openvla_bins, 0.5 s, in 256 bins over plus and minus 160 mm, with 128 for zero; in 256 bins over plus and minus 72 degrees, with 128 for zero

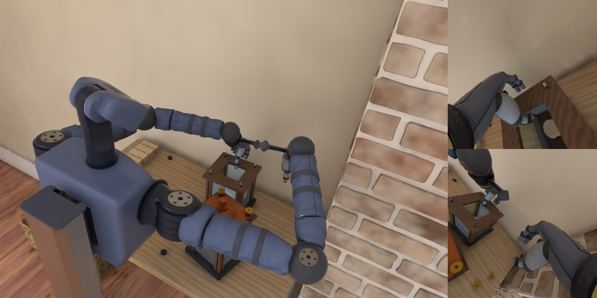R 205 79 1222, -6 76 65, 19 -63 75, 38, tips 15 21 124, 24 73 126, 6 74 126, -10 40 66, -21 39 59. L 67 47 1498, -7 79 60, -45 51 -73, 60, tips 15 -9 124, 23 -84 125, 7 -84 125, -10 -39 64, -21 -38 58. Base. Camera 1994, 7 -79 -61

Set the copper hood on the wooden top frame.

128 128 128 128 128 128 101 128 128 128 128 128 128 128 128 128 128 128 128 128 128 128 114 97 100 126 144 140 160 128 128 128 128 128 128 128 128 128 128 127 129 128 127 129 128 128 128
